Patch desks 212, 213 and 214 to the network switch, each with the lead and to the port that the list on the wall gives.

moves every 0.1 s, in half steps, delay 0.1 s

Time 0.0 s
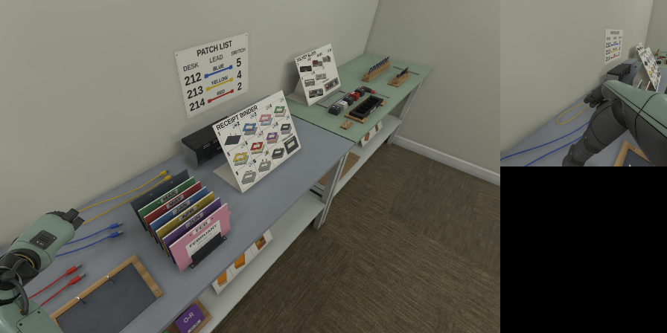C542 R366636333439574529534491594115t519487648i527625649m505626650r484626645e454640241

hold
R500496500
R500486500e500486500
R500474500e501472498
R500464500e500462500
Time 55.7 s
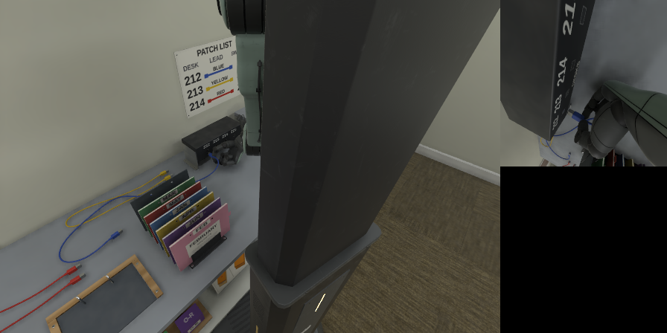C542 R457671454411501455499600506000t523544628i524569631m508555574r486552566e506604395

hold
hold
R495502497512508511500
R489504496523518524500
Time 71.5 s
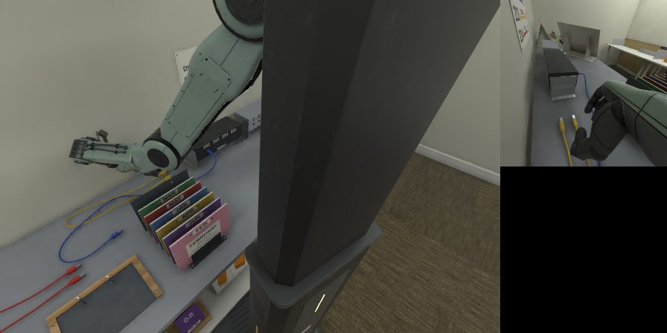C542 R399666431499590543600496509021t522528629i523585631m508552589r487548580e447593373

hold
hold
R500502500
R500512500e497508501
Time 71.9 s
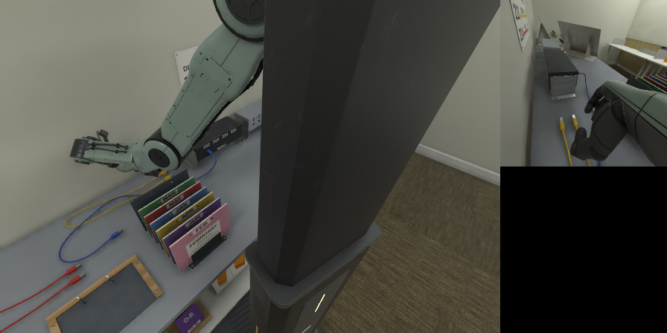C542 R399666431499591542599497510021t522528629i523585631m508552589r487548580e447594373

R500526500e497526501
R500538500e500538500
R500540500e500540500
R500530500e500536500
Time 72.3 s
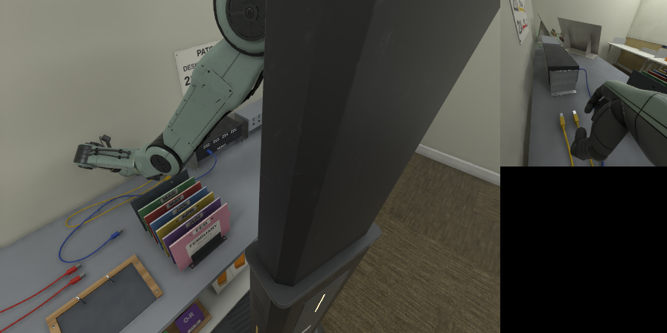C542 R399673431499591542599497510021t522528629i523585631m508552589r487548580e447598374

R500514500e500520500
hold
hold
hold
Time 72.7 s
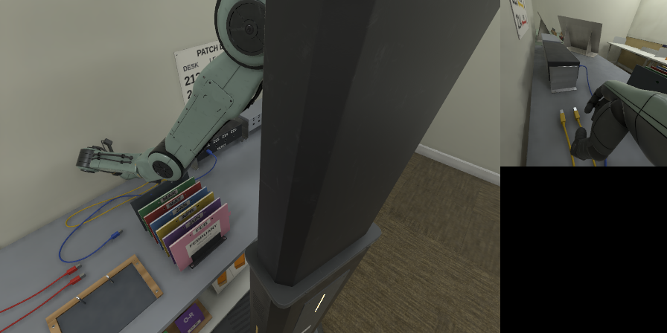C542 R399676431499591542599497510021t522528629i523585631m508552589r487548580e447603374

hold
R513510510498504499500
R526520519496506500500
R534530528496508500500
R539536533496510500500
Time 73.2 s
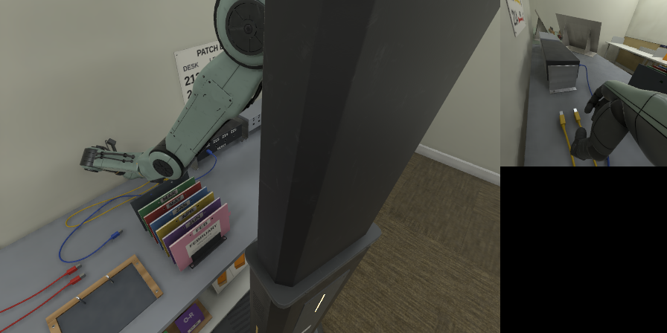C542 R401678433500591541600497507021t522528629i523585631m508552589r487548580e448603375

R526538524496508500500
R513536510
R503528502
R500522500
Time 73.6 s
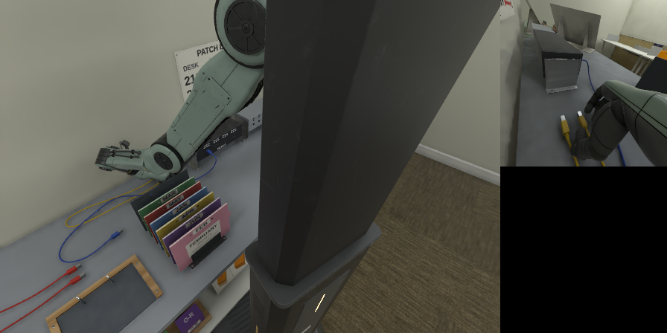C542 R407687438503592538600496502021t522528629i523585631m508552589r487548580e447601380

R500512500
hold
hold
hold
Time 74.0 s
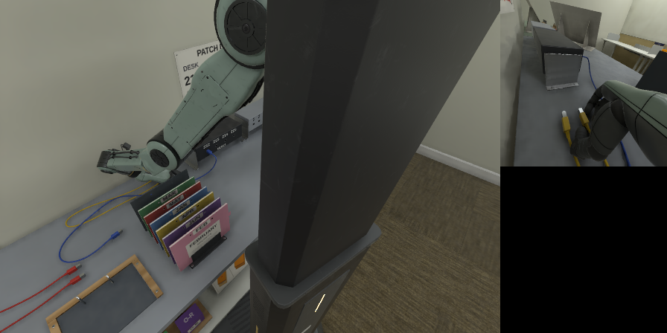C542 R407689438502592538600497502020t523529628i523585631m508552589r487548580e445600380

Rt499499502
Rt498499502
Rt498498502
hold
Rt499500502i500498500
Rt499504501i500495500
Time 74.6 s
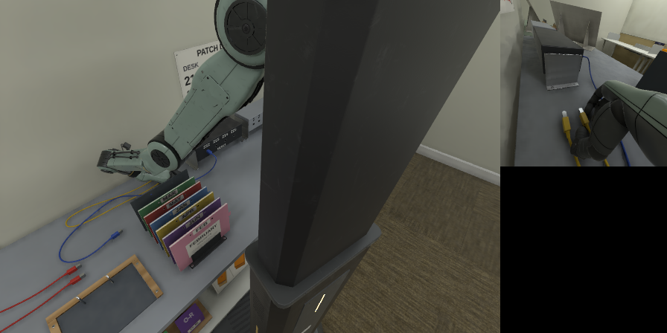C542 R407689438502592538600497502020t523529628i523585631m508552589r487548580e445600380

hold
Ri501495500
Ri501495500
Rt499502501i500495500
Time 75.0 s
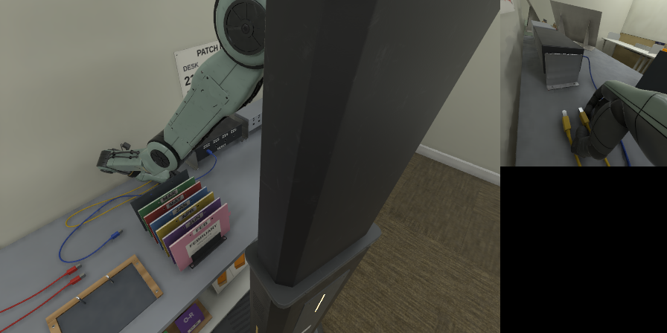C542 R407689438501592538600498502015t523531628i523580631m508552589r487548580e445600380

Rt499503501i500495500
Rt499504501i500495500
Ri501495500
Rt499504500i501495500
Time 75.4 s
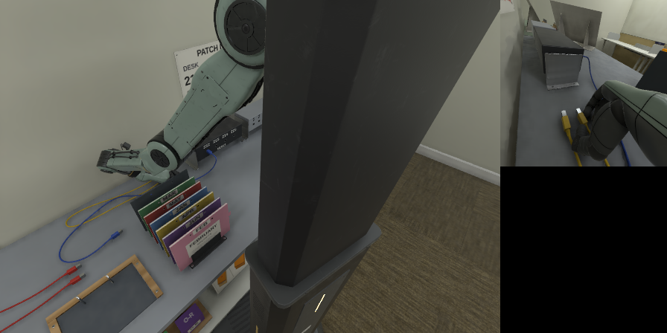C542 R407689438502592538600498502010t523534628i524573631m508552589r487548580e445600380

Rt499499500i501495499
Rt499504499i500496498
Rt500512496i502489494m500500497r500500497
Rt501521492i503483489m500499496r500500496
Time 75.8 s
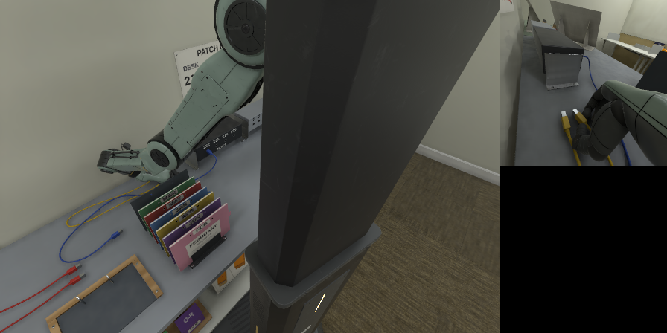C542 R407689438502592538600497502006t523535627i525568630m508552589r487548580e445600380

Rt502520491i504482489m500500496
Rt502520491i503482489m500500496r500500497
Rt502520491i503481488m500500496r500500497
Rm500500496r500500497
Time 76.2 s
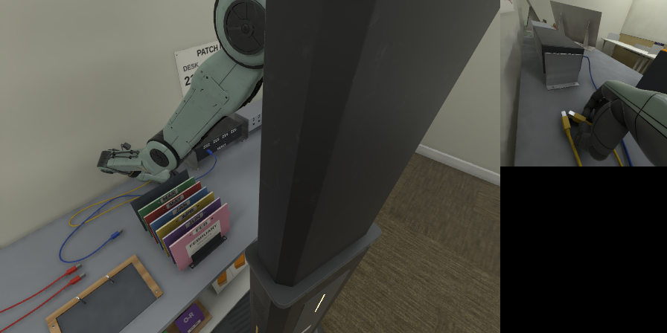C542 R407689438502592538600497502000t523540627i525566630m508552584r487548575e445599380

Rm500500496r500501497
Rt501516493i503485491m500500498r500500498
Rt500505498i501494497m500500501r500500501
Rt500499500i499500500m500500503
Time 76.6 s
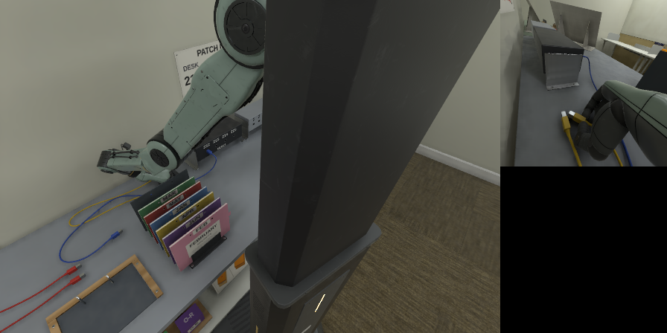C542 R407689438502592538600497502000t523540627i525566630m508552580r487549571e445600380

Ri499501500m500500502
Rt500499500i500501500
Rt500498501i500501500
Rt500496501i500503500
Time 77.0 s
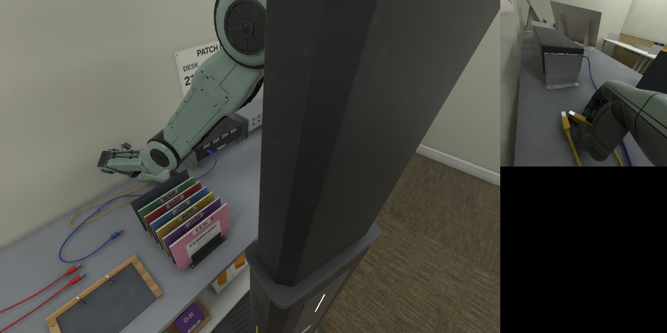C542 R407689438502592538600497502001t523539627i525567630m508552582r487549573e445600380

Rt499492503i499509500m500500502r500500502
Rt499492502i499511500m500500503r500500504
Rt498492503i498510500m500500506r500500505
Rt498493503i499503500
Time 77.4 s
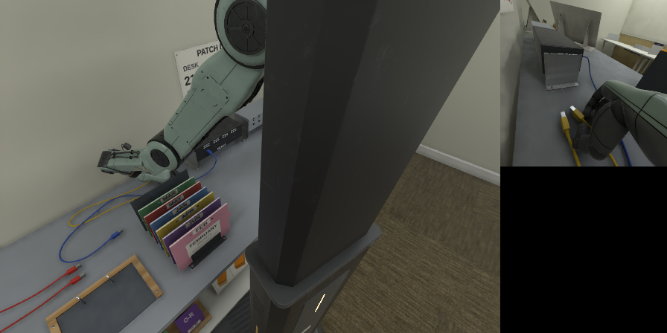C542 R408689438502592538600497502009t523535627i524575630m508552584r487549575e445600380

Rt499499502i500499500m500501504r500500503
Rt499501502i500497501
hold
Rt499501500i500496499r500500499
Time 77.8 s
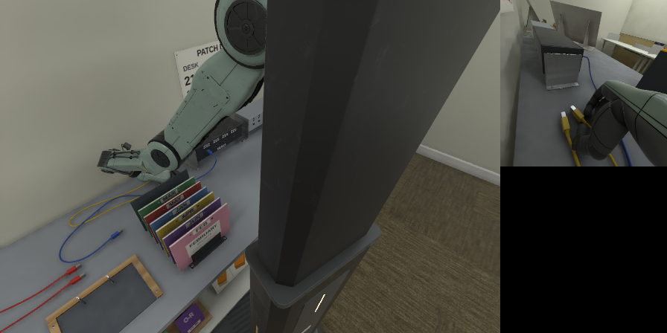C542 R407689438502592538600497502011t523535627i523578630m508552589r487549580e445600380

Rt500508498i502491496m500500496r500500496
Rt500512496i502487494
R504506505t499499502i500503502m500500501r500500502
R502502508t498493504i498509504
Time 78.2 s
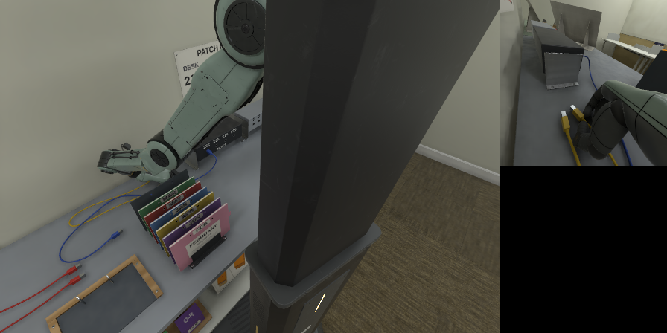C542 R407689438502592538600497502000t524542625i525569627m508553586r487549576e445600380

R501502510t498490505i498510504r500500503
R501504510t499491505i499506502
Rt499492504
Rt499492504
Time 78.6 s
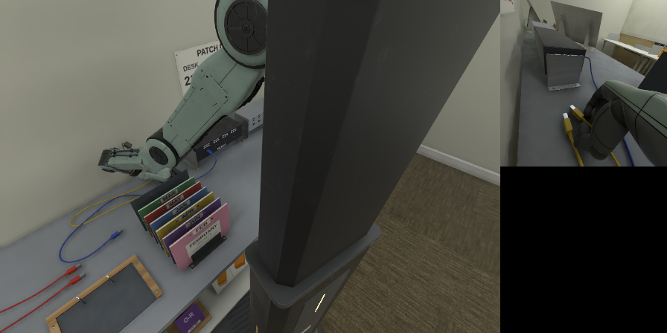C542 R407689439502592538600497502007t522538627i523577631m508553589r487549580e444599382

R500508500
hold
hold
Ri499500500
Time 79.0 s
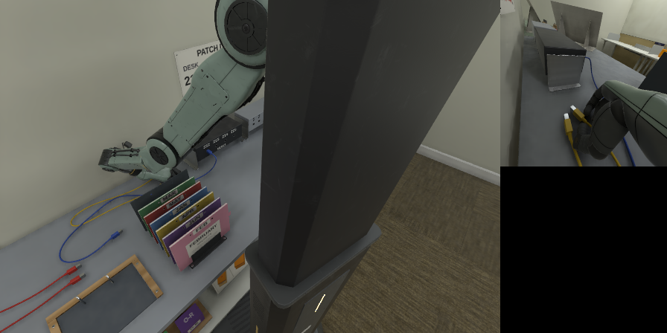C542 R407689440502592538600497502010t522537628i523578631m508553589r487549580e444599382

R500502500t499487504i499506500
R501492503501496498500t499486504
R504488505503492499500t499487502i500503499
R507492508505486498500
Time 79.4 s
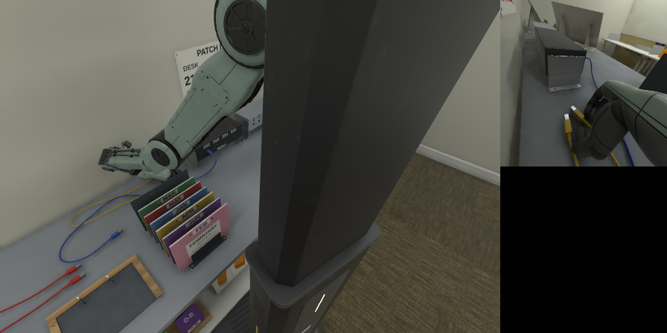C542 R407688440502592538600497503021t522527631i523583631m508553589r487549580e446600381

R509496509509482500500t500504498i500499500
R509498509509482500500t501508498i500499500
R508502511509482500500
R506506510508482502500
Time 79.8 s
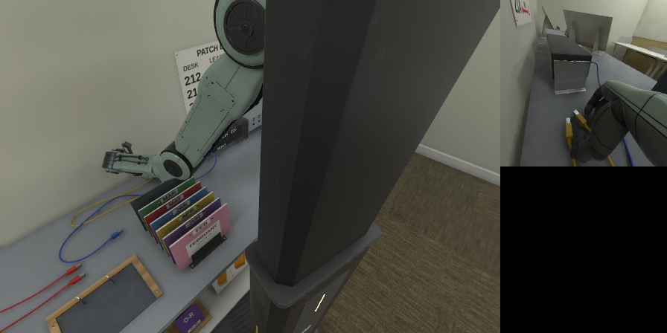C542 R409686442497590543599497515022t522526630i523583631m508553589r487549580e454606377

R507510508506486501500
R504516505
R502514501502498501500
R501510498t499501499
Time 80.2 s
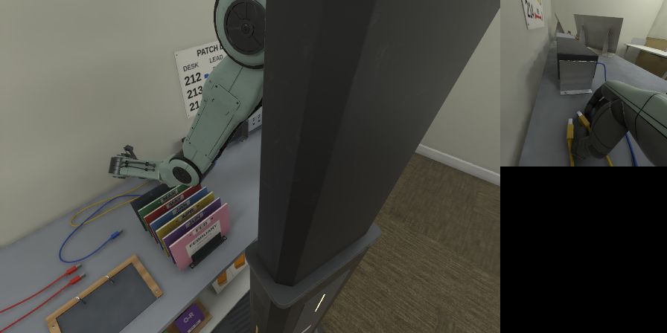C542 R410688444492588546597496524018t523530628i523582630m508553589r487549580e458609375

R502508501t499500499
Rt498500500
Rt499500501i501497500r500500499
Rt499504500i501494498m500500496r500500496
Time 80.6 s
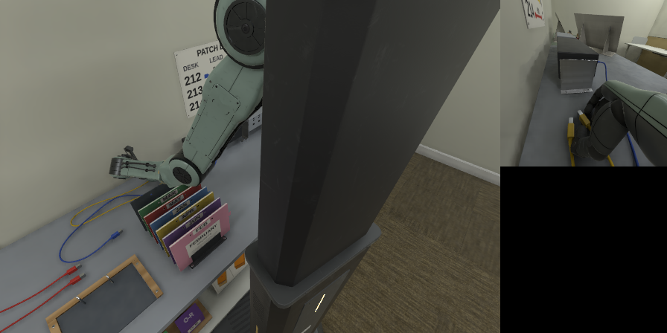C542 R409689444491588546597497525017t523531627i523582630m508553589r487549580e459609374

Rt500506500i501493498
Rt499499502i499503501m499500501r500500501
Rt498496503
Rt498499502i500499502m500500503r500500503
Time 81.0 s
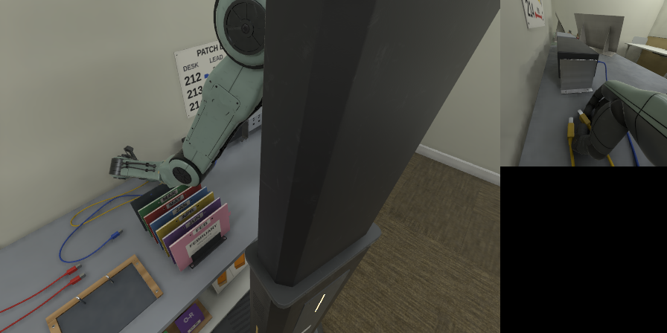C542 R409689444491588546597497525011t524535627i524577629m508553586r487549577e459609374

R501506498t498502502
hold
Rt499503501i501495500
Ri501495500
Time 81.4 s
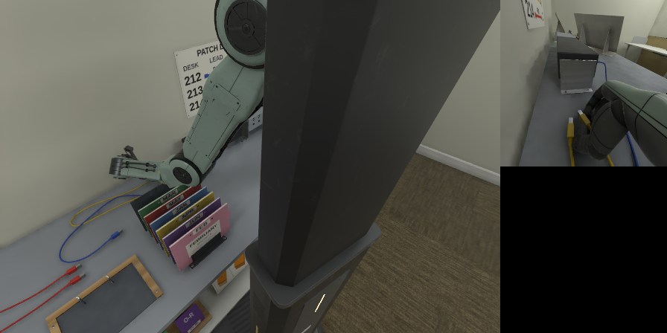C542 R409689444491588546597497525009t524536628i524576631m508552589r487549580e459610374

Rt498502501i500495500
Rt498500501i500495500
Rt499502499i501496498r500500499
Rt500511495i502489493m500500497r500500497
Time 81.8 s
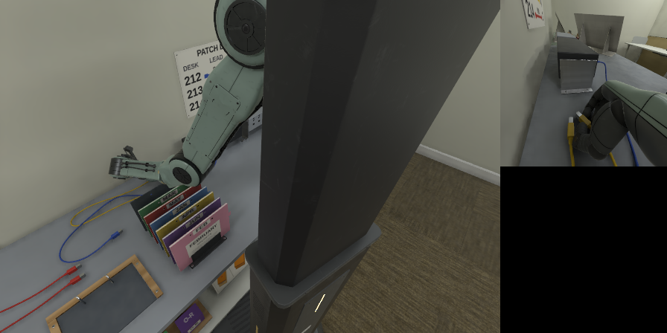C542 R409689444491588546597497525005t524537628i524571631m508553589r487549580e459609374

Rt501519491i504484489m500500496r500500496
R503506502t501518491i503485490
Rt501520491i503483491m500500496r500500497
R503504499m500500496r500500497
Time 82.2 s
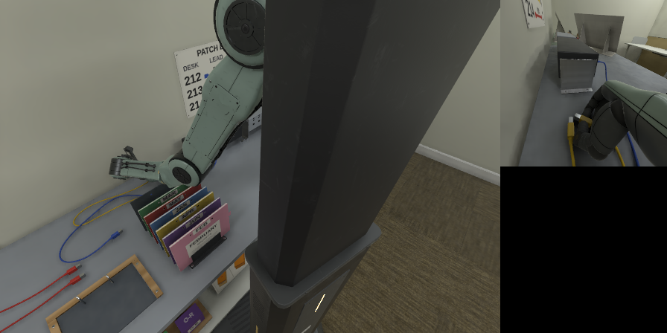C542 R409689444491588546597497525000t524541626i525567629m508553586r487549576e459609374

Ri503482490m500500496r500500497
Rt502520490i503481489m500500496r500501497
hold
Ri504481488m500500496r500501497
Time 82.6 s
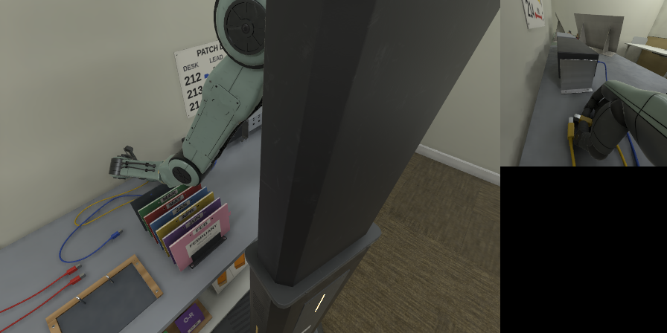C542 R409689444491588546597497525000t523541627i525567630m508553581r487549572e459609374

hold
R503496499m500501497r500501497
R503474499
R503454504497496501500t502519490i503482489m500501499r500501498
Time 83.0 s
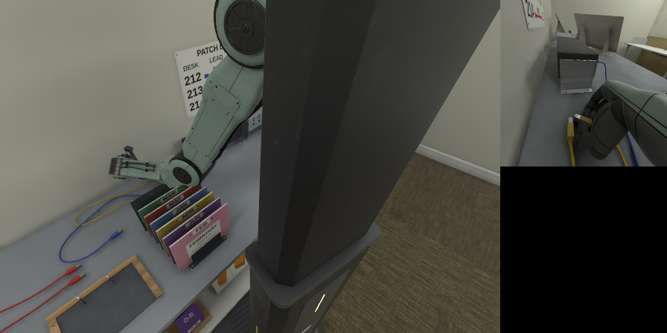C542 R410688444491588546597497525000t523541628i525567630m508553577r487550569e459610374

R510446506492492502500t502515492i503486491m500501499r500501499
R518444508487490502500t502517491i503484490
R522444510482486504500t503521489i504481488
R528448516476480505500
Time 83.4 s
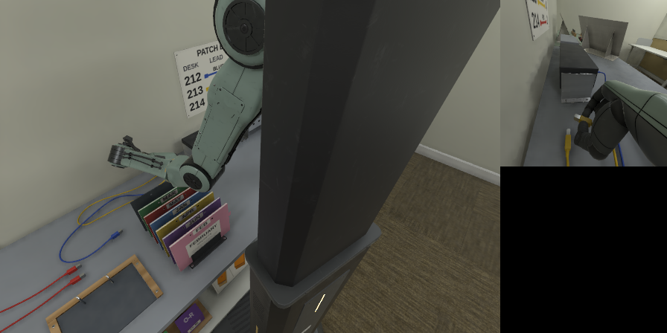C542 R411677445487591540595500530000t523541628i525567630m508554575r486551567e467613372

R533452519472474505500t503521488
R542448519468472507500m500500501
R550442521464470512500t503519489i504482488
R560442524463470516500t503520488i504481487
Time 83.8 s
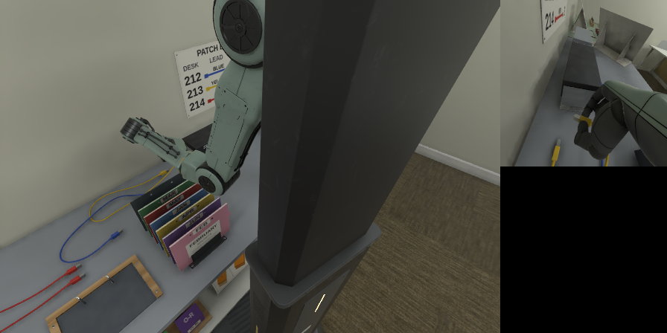C542 R418666447477596516588513546000t523542628i525567631m508555575r486552567e477617372

R567454524468476521500
R573466520471482523500
R578478516476490526500i504481488
R580490513483502530500
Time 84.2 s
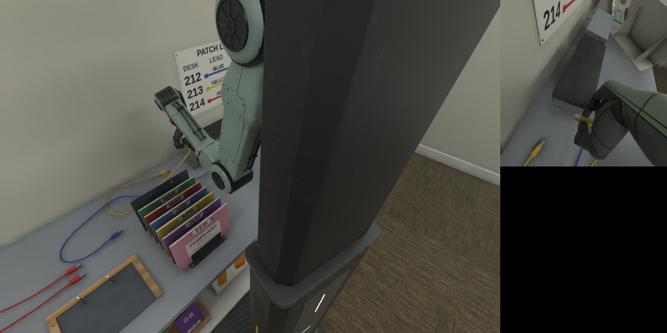C542 R432655451461591486574539555000t523542628i525567631m508555576r486552567e486618375

R580500508487508532500t503517490i504484490m500500499
R580502508490510531500t502513493i502488493m500500498r500501498
R578506507491510529500t502509496i502492496
R577508506491512529500r500501500
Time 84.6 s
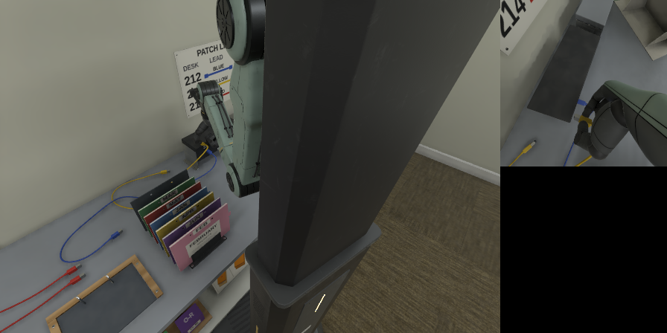C542 R450653452440577479563562547000t523541628i525567631m508555575r486552567e497620371

R574512507490512531500m500500501r500500501
R569516509487510532500
R563520510484508532500
R546528512480504532500t502511494i501490494
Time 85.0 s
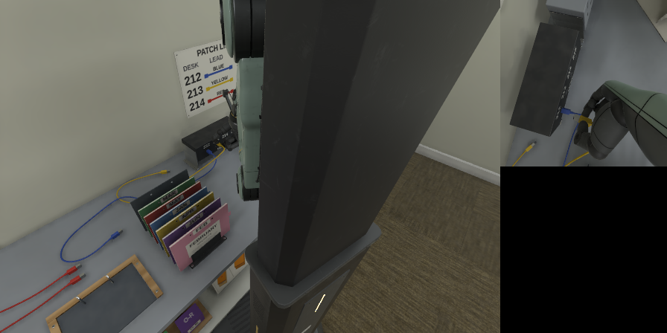C542 R465655454421558479548580536000t523541628i525567631m508555575r486552567e502621368

R524536514475500532500t503513493i502488493
R513540514473496531500t503516492i503486492r500499501
R505538512478494527500t503518490i503484490
R500534512480496523500t503519490i499482488
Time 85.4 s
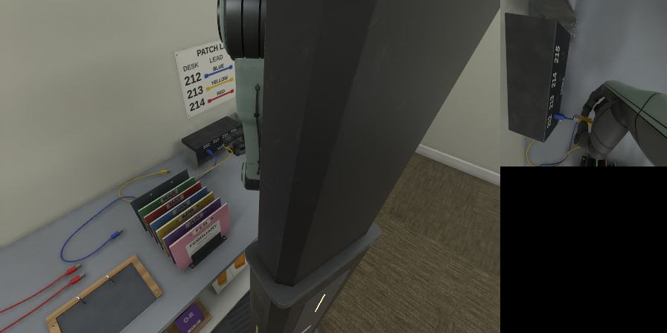C542 R472661456409530471525595520000t524542628i529567631m508555575r486552567e506619377

R500532509479496521500t504520488i497481487
R498528508482496520500
R496524507487496515500t505520488
R500514504492498507500
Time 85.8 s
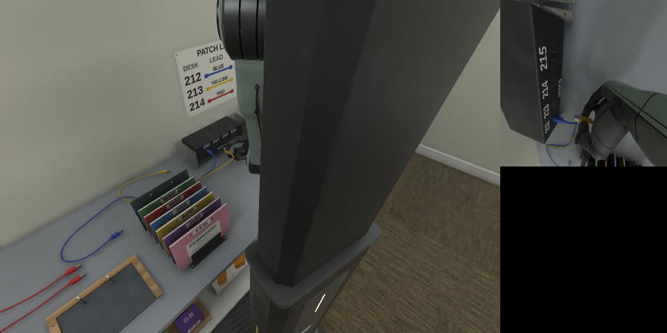C542 R471667458407508465506600506000t522542628i525568631m508555575r487551567e510616389

hold
Rt505519489i503482488
Rt505515492i502486491m500500499r500501499
Rt504510495i501489494r500501498
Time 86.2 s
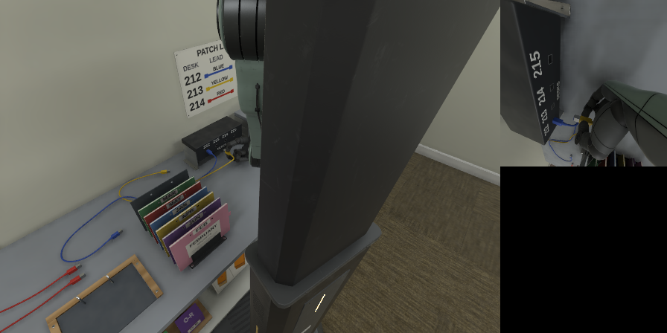C542 R471669458407503464503600502000t522542628i525568631m508555575r487551567e510614393

Rt504509496i501491495r500501499
hold
Ri502492495m500500501r500500501
hold
